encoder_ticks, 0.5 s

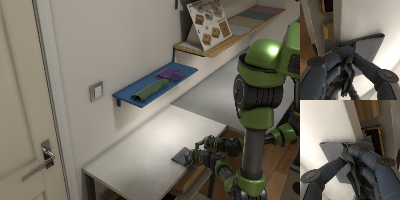R joints -43 -23 97 -85 -45 -72, 422 -76 27, 59 7 -81, -80 19 -57, 0, tips 0 -9 146, 12 5 148, -12 5 148. L joints -45 -21 96 -87 -35 -69, 417 16 28, 56 -25 -79, 83 7 56, 0, tips 0 8 147, 12 -4 148, -12 -5 148. Torso joints 715. Camera -189 1071 1093, 55 -67 -50, -76 -64 1
1561,1788,3153,1081,1538,1228,0,0,-9,146,12,5,148,-12,5,148,1534,1804,3139,1058,1645,1267,0,0,8,147,12,-4,148,-12,-5,148,715

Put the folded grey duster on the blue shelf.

1538,1777,3154,1076,1516,1245,0,0,5,140,12,-6,143,-12,-7,143,1510,1795,3139,1051,1622,1284,1,0,-7,140,12,9,143,-12,6,143,715
